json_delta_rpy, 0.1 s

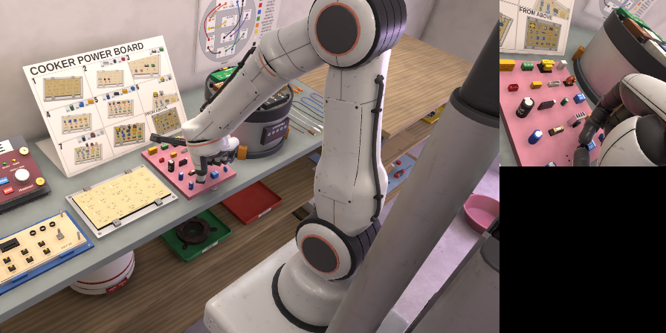R 510 -86 35, 5 -7 -100, 60 -79 8, 0, tips 24 51 154, 26 80 157, 9 64 89, -15 60 80, -31 59 73. Base. Camera -111 488 780, 49 -60 -64, -69 -71 15

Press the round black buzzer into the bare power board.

{"arm": {"position": {"x": 0.3, "y": 1.3, "z": 3.8}, "rotation": {"roll": 0.2, "pitch": -0.1, "yaw": -0.5}}}
